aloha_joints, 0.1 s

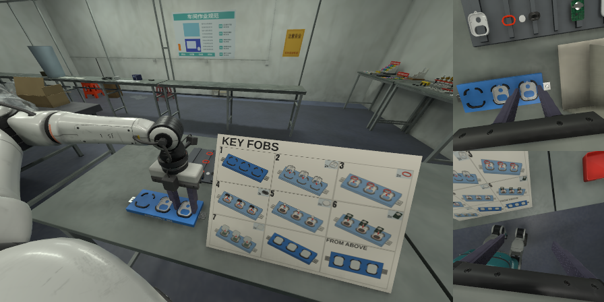R joints 131 51 -88 119 -50 106 -106, 300 -200 1072, 0 0 -100, 0 -100 0, 128. L joints 121 76 -122 132 -86 84 73, 325 309 851, 0 0 -100, 32 -95 0, 47. Torso joints 276. Base. Camera 145 47 1263, 70 44 -57, 53 -85 0
[2.112, 1.333, -2.122, 2.307, -1.494, 1.472, 1.267, 0.37, 2.278, 0.896, -1.527, 2.083, -0.873, 1.845, -1.844, 1.00, 0.276, 0.000, 0.000, 0.000]

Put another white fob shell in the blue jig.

[2.113, 1.333, -2.121, 2.307, -1.493, 1.473, 1.266, 0.44, 2.278, 0.896, -1.527, 2.083, -0.873, 1.845, -1.844, 1.00, 0.276, 0.000, 0.000, 0.000]
